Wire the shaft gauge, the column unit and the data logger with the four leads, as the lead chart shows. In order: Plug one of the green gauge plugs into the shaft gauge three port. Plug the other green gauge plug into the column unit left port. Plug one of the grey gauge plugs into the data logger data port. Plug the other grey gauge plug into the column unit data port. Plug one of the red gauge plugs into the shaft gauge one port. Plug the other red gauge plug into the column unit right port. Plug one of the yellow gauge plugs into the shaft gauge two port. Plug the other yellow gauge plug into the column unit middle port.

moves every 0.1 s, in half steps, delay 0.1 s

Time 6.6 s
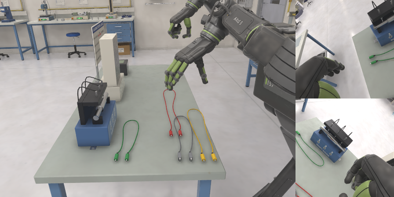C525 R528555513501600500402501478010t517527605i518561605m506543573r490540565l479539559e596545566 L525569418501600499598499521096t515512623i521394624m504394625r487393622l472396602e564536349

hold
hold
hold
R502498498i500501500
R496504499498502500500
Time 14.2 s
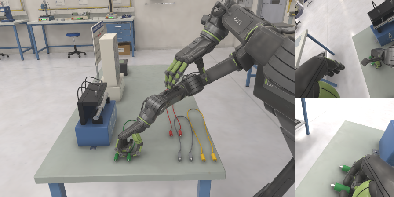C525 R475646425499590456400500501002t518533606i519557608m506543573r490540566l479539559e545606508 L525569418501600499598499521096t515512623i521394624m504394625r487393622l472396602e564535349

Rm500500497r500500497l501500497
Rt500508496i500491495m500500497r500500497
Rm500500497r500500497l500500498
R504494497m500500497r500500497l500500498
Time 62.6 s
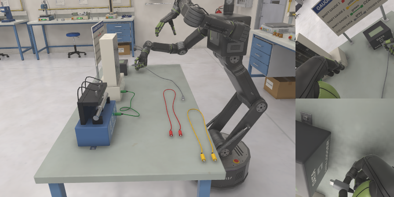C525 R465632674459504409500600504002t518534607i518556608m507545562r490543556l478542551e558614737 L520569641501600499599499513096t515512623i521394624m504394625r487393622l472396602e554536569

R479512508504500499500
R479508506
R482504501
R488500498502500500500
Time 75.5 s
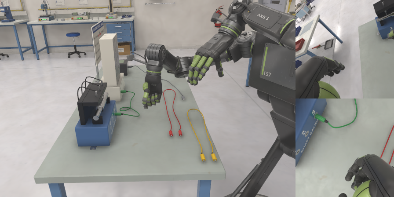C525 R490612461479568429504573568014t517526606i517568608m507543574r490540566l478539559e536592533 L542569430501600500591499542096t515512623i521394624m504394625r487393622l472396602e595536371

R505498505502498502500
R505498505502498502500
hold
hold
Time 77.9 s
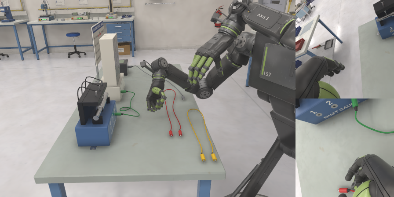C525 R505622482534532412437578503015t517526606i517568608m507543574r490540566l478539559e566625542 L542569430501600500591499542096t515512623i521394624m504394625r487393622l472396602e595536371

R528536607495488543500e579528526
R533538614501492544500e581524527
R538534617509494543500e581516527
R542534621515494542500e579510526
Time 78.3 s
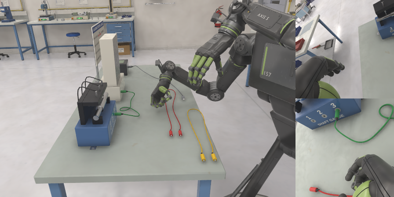C525 R511630506530541414416554497015t517526606i517568608m507543574r490540566l478539559e583631548 L542569430501600500591499542096t515512623i521394624m504394625r487393622l472396602e595536371

R546530620519494541500e577504526
R552526619525496539500e575498526
R555518615528496534500e573494525
R556512608531496531500e566490522
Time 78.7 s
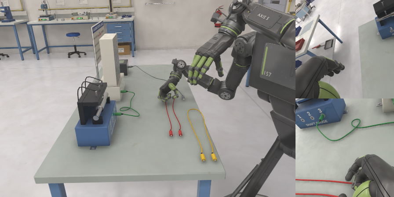C525 R521637533518562423404528500015t517526606i517568608m507543574r490540566l478539559e601632553 L542569430501600500591499542096t515512623i521394624m504394625r487393622l472396602e595536371

R555508598531496527500
R551502591530494523500
R547498579529494517500
R544496568527496514500
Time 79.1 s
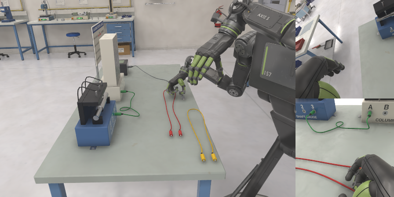C525 R532639555507580440400509500015t517526606i517568608m507543574r490540566l478539559e615630558 L542569430501600500591499542096t515512623i521394624m504394625r487393622l472396602e595536371

R537494555522496513500
R529494544520496509500
R521494531515498506500
R513496516
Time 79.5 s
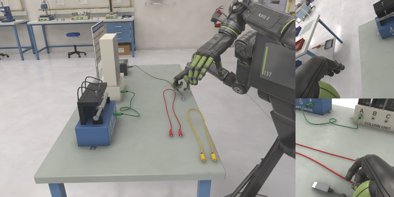C525 R539639567501589454400501498015t517526606i517568608m507543574r490540566l478539559e623627560 L542569430501600500591499542096t515512623i521394624m504394625r487393622l472396602e595536371

R507496505502500502500
hold
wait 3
R500498498
hold
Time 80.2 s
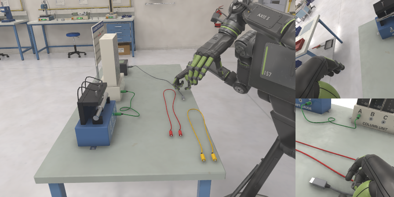C525 R540638569501590456400500498015t517526606i517568608m507543574r490540566l478539559e624627560 L542569430501600499591499542096t515512623i521394624m504394625r487393622l472396602e595536371

hold
hold
R500502488500498500500
R500506476500496500500
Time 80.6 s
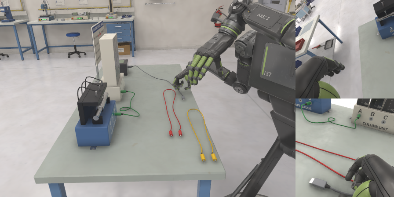C525 R540639568501590456400500498015t517526606i517568608m507543574r490540566l478539559e624627560 L542569430501600499591499542096t515512623i521394624m504394625r487393622l472396602e595536371

R499512460500496500500
R500518449500494500500
R500524453
R501526467
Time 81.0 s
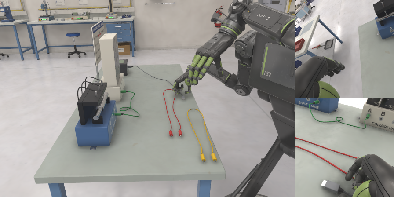C525 R539642559503590456400500494015t517526606i517568608m507543574r490540566l478539559e625628557 L542569430501600499591499542096t515512623i521394624m504394625r487393622l472396602e595536371

R501522482500498500500
R503516491
R502510498
R502510498t500499501
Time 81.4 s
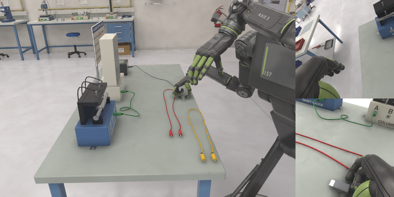C525 R539646556503590456400500493015t517526605i518568607m507543574r490540566l478539559e626630554 L542568430501600500591499542096t515512623i521394624m504394625r487393622l472396602e595536371

R502510498i499501501
Rt499499502
hold
hold
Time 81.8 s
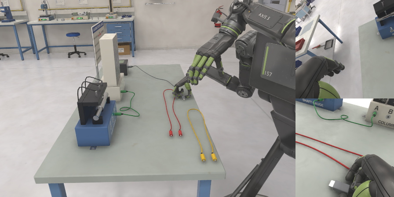C525 R539646556503590456400500493015t518526605i517568607m507543574r490540566l478539559e626630554 L542568430501600500591500542096t515512623i521394624m504394625r487393622l472396602e595536371

Rt499499503i499502502
R504508499t499504501i500496501
R504506499t500504501
R504504499i501495500
R504500499t500503500i501496500
Ri500496500
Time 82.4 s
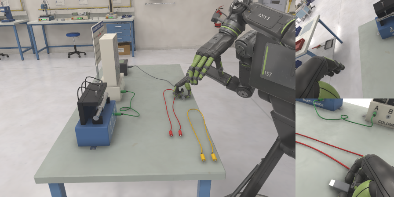C525 R539646556503590456400500493010t518529606i518564607m507543574r490540566l478539559e626630554 L542569430501600500591499542096t515512623i521394624m504394625r487393622l472396602e595536371

R504498499t499498500i500496500
Ri500496501
Ri500496501
Ri501495500
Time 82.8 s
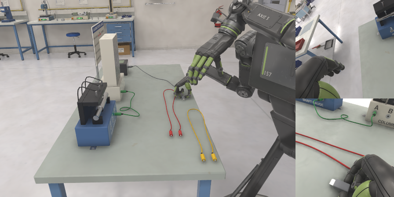C525 R540646556503590456400500493008t518529606i518559608m507543574r490540566l478539559e627630554 L542569430501600499591499542096t515512623i521394624m504394625r487393622l472396602e595536371

Ri501495500
Ri500500499
Rt500504499i500498498m500500499r500500499l501500499
Rt501507498i501495497m500500497r500500497l501500497
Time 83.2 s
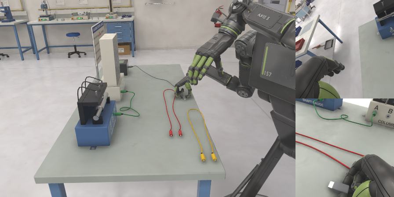C525 R540646556503590456400500493007t517527606i519556608m507543574r490540566l478539559e627630554 L542569430501600500591499542096t515512623i521394624m504394625r487393622l472396602e595536371

R502494500t501510496i502491495
R502488500500502500500t500510496i502489494m500500497r500500497l501500497
R500476500500506500500t500507496m500500497r500500497
R500462500500508500500t499503497i501492495m500500497l500500498
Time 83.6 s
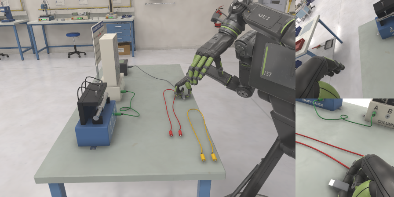C525 R540645556503590456400500494004t519531607i519558609m507543571r490540563l479539556e627630554 L542569430501600499591499542096t515512623i521394624m504394625r487393622l472396602e595536371

R493458505500512500500t499502497m500500497r500500497l500500498
R482460515500518500500m500500497l500500498
R469470523500526500500t499502498i502493496m500500497r500501497l500501498
R457482533502532500500
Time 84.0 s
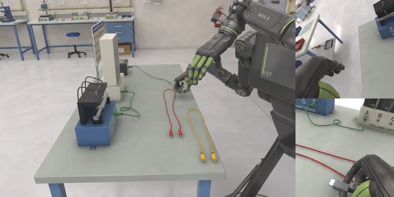C525 R538638558499590456400500503004t518531606i518558608m507543567r490540559l479539554e625629556 L542569430501600500591499542096t515512623i521394624m504394625r487393622l472396602e595536371

R450490539500536500500i501493496m500500497r500501498l500501499
R446494539500538502500
R444496540502538502500t499504497i501492495m500501498r499501499l500501499
R446496539502538500500t500505497i502490495e453506496
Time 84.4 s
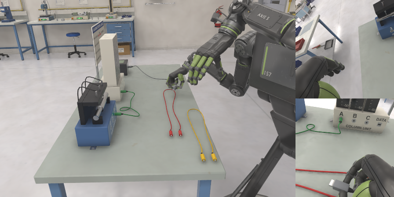C525 R526635566487590458404500529004t518531606i518558608m507544564r490541557l478541552e617630557 L542569430501600499591499542096t515512623i521394624m504394625r487393622l472396602e595536371

R446496541500538500500t499506496i502489494m500501499r500501499l500501499
R444496540500538500500t500507495i503488492r500501499
R444494540502538500500t500508494i503486491
R446494539502538500500t500509495
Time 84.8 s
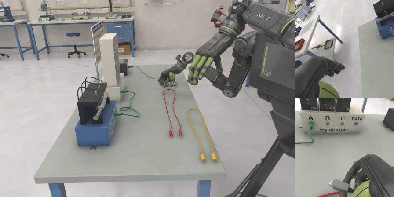C525 R513635576476590463416500555004t518532606i520558609m507545563r490542556l478542551e607630557 L542569430501600499591499542096t515512623i521394624m504394625r487393622l472396602e595536371

R446496539502540502500
R446496539502540502500
R446494539500538500500
R444494540500538500500
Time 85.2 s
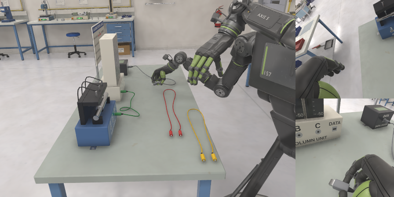C525 R500634585466590473436499577004t518532607i519558609m507545562r490543556l478542551e595630556 L542569430501600499591499542096t515512623i521394624m504394625r487393622l472396602e595536371

R443494538502538500500
R443494538502538500500
R443494538500538500500
R443496538500538500500
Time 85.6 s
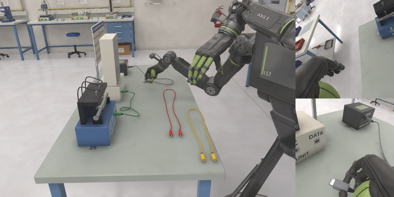C525 R487634595460590483460499592004t518532607i519558609m507545562r490543556l478542551e580626555 L542569430501600499591499542096t515512623i521394624m504394625r487393622l472396602e595536371

R445498533502536500500
R443500526502534500500
R446504517502528502500
R451510508500520502500
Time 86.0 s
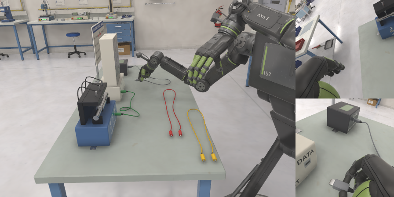C525 R474634603457590495486499599004t518532607i519558609m507545562r490543556l478542551e565619553 L542569430501600499591499542096t515512623i521394624m504394625r487393622l472396602e595536371

R462510502500514500500
R477504498500510500500
R489500498t500507495i502488493r500501500
Rt499503497i501491495
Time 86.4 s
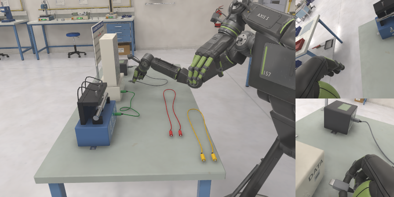C525 R465636605456590500498499600004t518532607i519558609m507545562r490543556l478542551e556612551 L541569430501600500591499542096t515512623i521394624m504394625r487393622l472396602e595536371

Rt499501497i500492495
hold
Ri502492496
hold
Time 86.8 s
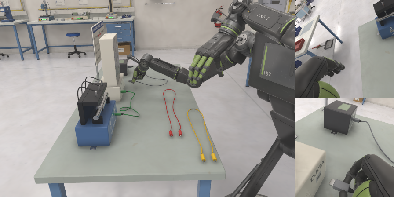C525 R465636605456590501498498600005t518531606i518558608m507545562r490543556l478542551e556612551 L542569430501600499591499542096t515512623i521394624m504394625r487393622l472396602e595536371

hold
hold
R496494499502500502500
R488492498505500503500
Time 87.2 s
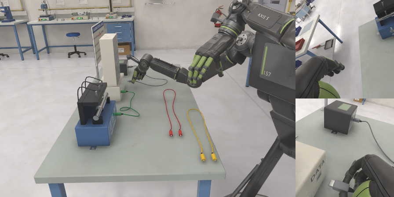C525 R465636605456590501498499600005t518531606i519557608m507545562r490543556l478542551e556612551 L542569430501600500591499542096t515512623i521394624m504394625r487393622l472396602e595536371

R482490499505500503500
R480490499504500501500
R482492499504500501500
R488494498
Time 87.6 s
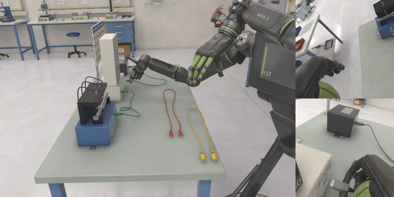C525 R460635605455589503498495600005t518531606i519557608m507545562r490543556l478542551e553610550 L542569430501600500591499542096t515512623i521394624m504394625r487393622l472396602e595536371

R491496497
R494496499
R493496497t501504498i501492495
Rt502505498i501490495
